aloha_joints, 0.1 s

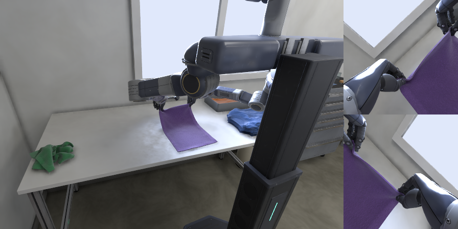R joints 25 45 -61 58 29 -31 12, 690 -118 916, 28 9 -96, 91 28 29, 0, tips 15 41 124, 22 50 126, 4 47 125, -12 47 122, -28 49 110. L joints 27 68 -107 58 26 -20 63, 690 108 918, 28 -9 -96, -91 28 -30, 0, tips 17 -46 124, 22 -55 127, 3 -48 126, -12 -47 121, -28 -49 109. Torso joints 691. Base. Camera -428 544 1491, 81 -37 -46, -40 -91 4
[0.465, 1.194, -1.860, 1.015, 0.454, -0.353, 1.100, 0.00, 0.017, -0.046, 0.124, 0.022, -0.055, 0.127, 0.003, -0.048, 0.126, -0.012, -0.047, 0.121, -0.028, -0.049, 0.109, 0.438, 0.785, -1.072, 1.014, 0.507, -0.546, 0.209, 0.00, 0.015, 0.041, 0.124, 0.022, 0.050, 0.126, 0.004, 0.047, 0.125, -0.012, 0.047, 0.122, -0.028, 0.049, 0.110, 0.691, 0.000, 0.000, 0.000]

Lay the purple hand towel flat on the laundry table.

[0.473, 1.190, -1.856, 1.027, 0.443, -0.359, 1.102, 0.00, 0.021, -0.085, 0.098, 0.018, -0.026, 0.112, 0.005, -0.034, 0.118, -0.012, -0.047, 0.121, -0.028, -0.049, 0.109, 0.451, 0.779, -1.085, 1.032, 0.493, -0.547, 0.223, 0.00, 0.022, 0.082, 0.098, 0.017, 0.024, 0.111, 0.005, 0.036, 0.118, -0.012, 0.047, 0.122, -0.027, 0.050, 0.109, 0.691, 0.000, 0.000, 0.000]
